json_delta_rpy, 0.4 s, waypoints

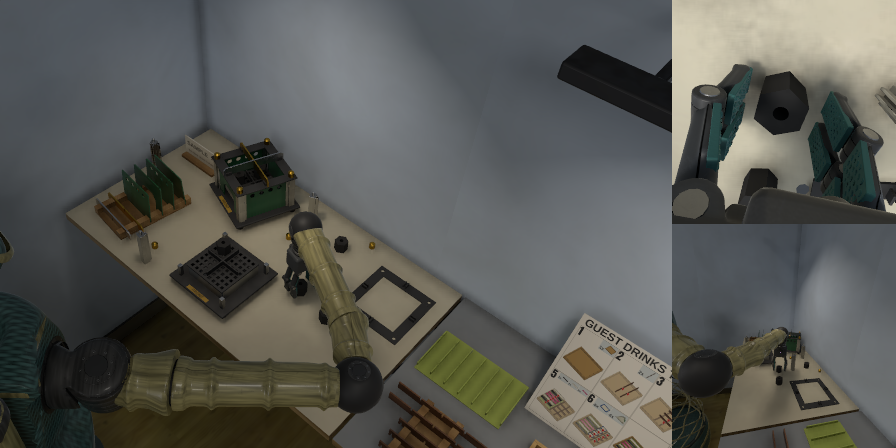R 539 -638 817, 0 1 -100, 56 -83 0, 60. Base. Camera -675 -596 2332, 69 -7 -72, -2 -100 8

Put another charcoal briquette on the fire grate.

{"arm": {"position": {"x": 0.5, "y": 2.2, "z": 1.5}, "rotation": {"roll": -0.7, "pitch": 0.0, "yaw": -0.5}, "grip": 0.11}}
